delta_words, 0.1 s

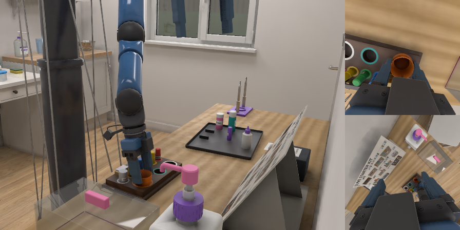R 66 33 694, 13 99 -9, -92 8 -37, 94. L -71 466 885, 19 98 -10, -46 0 -89, 53. Base. Camera 517, 1 30 95, 100 -4 0

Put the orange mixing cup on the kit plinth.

R right 0 L right 0 tipaway 0 open 15 B500500500
